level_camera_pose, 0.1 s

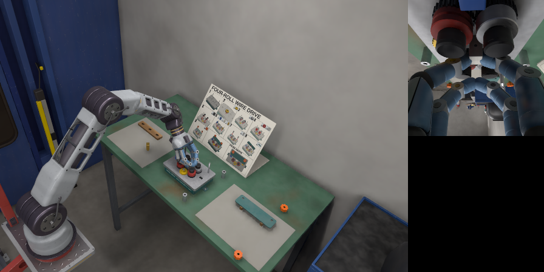R 36 1066 1044, 45 77 -45, 70 1 71, 8, tips 19 -12 146, 18 12 146, -18 3 145, -18 -6 145. Base. Camera 1156, 6 65 76, 100 -9 0
R509766511545577455570501571008t500500500i500500500m500500500r500500500 B500500500

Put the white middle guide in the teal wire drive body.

R509766511545577455570501571000t500499500
